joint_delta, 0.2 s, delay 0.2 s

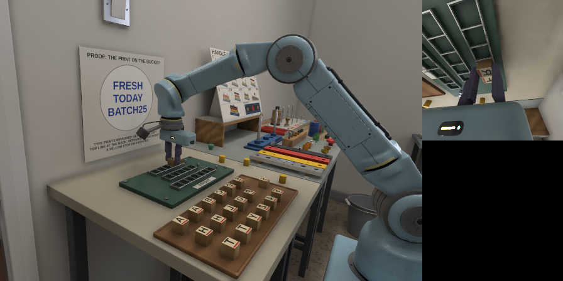R joints -15 39 -8 76 -16 77 75, 645 102 41, 0 -1 -100, 100 -1 0, 23. Torso joints 331. Camera 170 663 291, 50 -83 -25, -84 -53 8

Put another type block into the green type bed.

R500501500503503494502497
